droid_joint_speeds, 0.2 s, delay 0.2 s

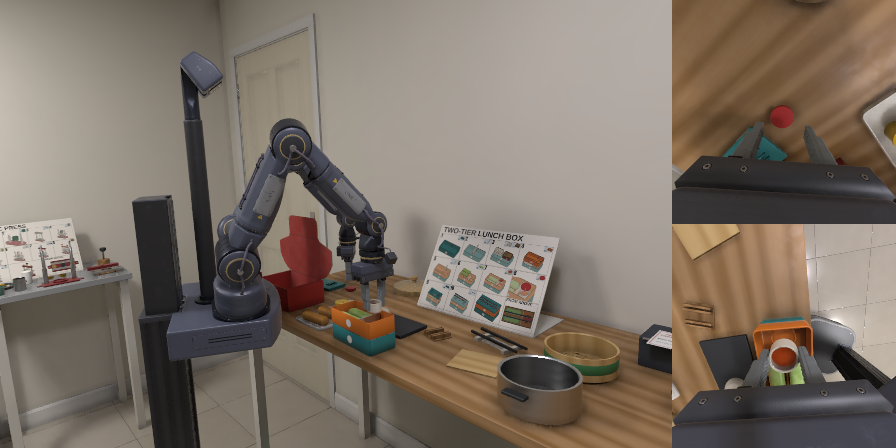R joints -2 25 -6 113 -25 44 84, 416 -238 133, 0 0 -100, -93 -37 0, 40. L joints 0 42 -18 95 -11 41 -25, 488 305 67, 0 0 -100, -35 -94 0, 58. Torso joints 590. Base. Camera 51 -1419 559, 22 96 -16, 97 -23 -5

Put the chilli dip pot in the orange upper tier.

[0.00, 0.00, 0.00, 0.00, 0.00, 0.00, 0.00, 0.64, 0.00, 0.00, 0.00, 0.00, 0.00, 0.00, 0.00, 0.48, 0.000, 0.000, 0.000, 0.00]
